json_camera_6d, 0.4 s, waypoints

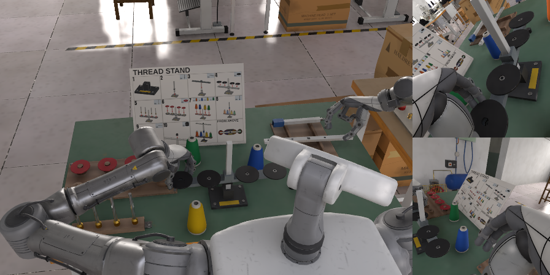R 396 -21 1250, -42 82 39, -66 -57 49, 44, tips 14 21 134, 26 81 135, 7 81 136, -11 43 71. L -80 125 1280, 0 77 64, -60 52 -62, 68, tips 12 -9 134, 26 -93 135, 7 -93 135, -11 -45 64. Base. Camera 1028, -1 -77 -64
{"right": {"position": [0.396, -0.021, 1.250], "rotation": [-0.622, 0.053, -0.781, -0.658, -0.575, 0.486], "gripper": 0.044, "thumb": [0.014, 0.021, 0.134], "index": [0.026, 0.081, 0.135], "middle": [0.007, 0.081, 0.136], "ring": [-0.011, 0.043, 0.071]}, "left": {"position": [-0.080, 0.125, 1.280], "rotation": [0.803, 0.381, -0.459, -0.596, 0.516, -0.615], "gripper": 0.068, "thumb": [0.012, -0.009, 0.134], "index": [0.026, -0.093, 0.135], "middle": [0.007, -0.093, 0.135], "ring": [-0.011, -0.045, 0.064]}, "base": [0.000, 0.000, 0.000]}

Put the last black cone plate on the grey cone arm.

{"right": {"position": [0.395, -0.021, 1.250], "rotation": [-0.622, 0.053, -0.781, -0.659, -0.575, 0.486], "gripper": 0.045, "thumb": [0.014, 0.021, 0.134], "index": [0.026, 0.081, 0.135], "middle": [0.007, 0.081, 0.136], "ring": [-0.011, 0.044, 0.071]}, "left": {"position": [-0.081, 0.127, 1.281], "rotation": [0.803, 0.380, -0.459, -0.596, 0.516, -0.615], "gripper": 0.053, "thumb": [0.012, -0.014, 0.134], "index": [0.025, -0.090, 0.135], "middle": [0.007, -0.090, 0.135], "ring": [-0.011, -0.045, 0.064]}, "base": [0.000, 0.000, 0.000]}
